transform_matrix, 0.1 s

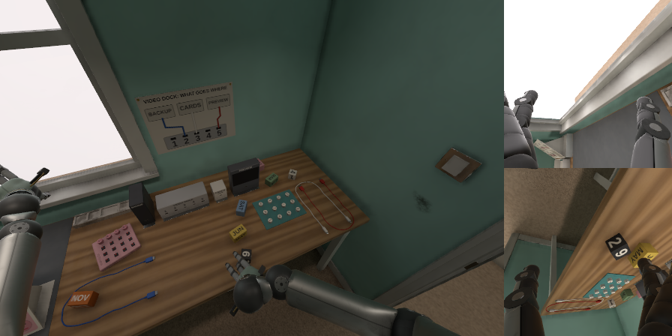R 369 -11 876, 42 -8 -90, 54 82 18, 126, tips 0 -76 145, 23 103 129, 0 74 147, -23 103 129. L 584 781 1120, 62 73 -30, 6 -42 -90, 126, tips 0 76 145, 23 -102 129, 0 -74 146, -23 -101 130. Base. Head 0 44. Camera 136 2 1633, 72 0 -70, 0 -100 0
right matrix: -0.725 0.543 0.425 0.369 0.568 0.819 -0.079 -0.011 -0.391 0.184 -0.902 0.876; gripper: 0.126; thumb: 0.000 -0.076 0.145; index: 0.023 0.103 0.129; middle: 0.000 0.074 0.147; ring: -0.023 0.103 0.129
left matrix: 0.783 0.063 0.619 0.584 -0.541 -0.425 0.726 0.781 0.309 -0.903 -0.298 1.120; gripper: 0.126; thumb: 0.000 0.076 0.145; index: 0.023 -0.102 0.129; middle: 0.000 -0.074 0.146; ring: -0.023 -0.101 0.130
base: 0.000 0.000 0.000
head: 0.001 0.768

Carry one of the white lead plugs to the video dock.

right matrix: -0.725 0.543 0.425 0.369 0.567 0.820 -0.079 -0.010 -0.391 0.183 -0.902 0.876; thumb: 0.000 -0.075 0.145
left matrix: 0.825 0.209 0.526 0.573 -0.290 -0.641 0.710 0.775 0.486 -0.738 -0.468 1.103; index: 0.023 -0.103 0.129; ring: -0.023 -0.103 0.129
head: 0.002 0.768
